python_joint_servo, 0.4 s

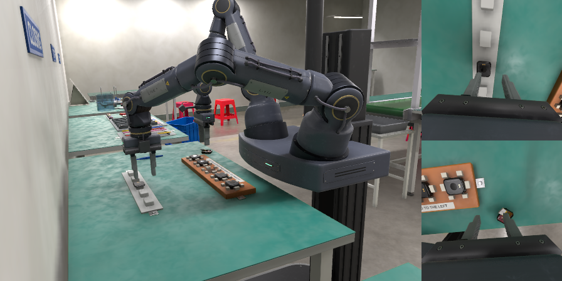R joints 37 10 -4 140 -41 21 -3, 226 -357 65, 1 0 -100, -1 -100 0, 48. L joints -16 77 33 61 -54 70 -30, 527 -111 53, 0 0 -100, -100 -1 0, 44. Torso joints 528. Base. Camera 693 865 388, -36 -90 -24, -92 38 -4
right.servo_j([0.650, 0.180, -0.073, 2.438, -0.722, 0.370, -0.054])
right.gripper.move(0.048)
left.servo_j([-0.286, 1.336, 0.578, 1.063, -0.946, 1.225, -0.528])
left.gripper.move(0.044)
torso.move(0.528)
base.move(0.000, 0.000, 0.000)

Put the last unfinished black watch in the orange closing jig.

right.servo_j([0.691, 0.219, -0.218, 2.428, -0.644, 0.277, 0.261])
left.servo_j([-0.305, 1.398, 0.570, 0.943, -0.946, 1.242, -0.584])
